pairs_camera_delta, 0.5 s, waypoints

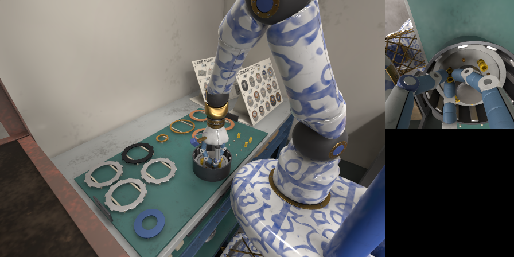R 78 120 705, 1 89 46, -12 -45 88, 7, tips 0 -12 146, 11 6 147, -9 5 147. Base. Camera 562, -1 -84 -54

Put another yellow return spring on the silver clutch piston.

position x=+1 y=+9 z=+7 rotation rx=+0.7 ry=-0.2 rz=+0.1 grip=-7 thumb thumb_x=+0 thumb_y=+4 thumb_z=-2 index index_x=-6 index_y=-3 index_z=-3 middle middle_x=+5 middle_y=-3 middle_z=-3 | base forward=+0 left=+0 turn_left=+0.0
